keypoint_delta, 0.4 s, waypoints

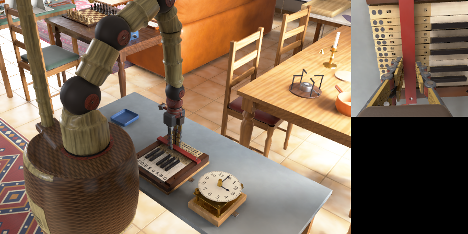R 9 1020 1345, -1 100 -1, -68 -1 -74, 25. Base. Camera 1095, 1 54 84, 100 -2 0

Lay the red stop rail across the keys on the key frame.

R498500500484500485516501520 B500500500
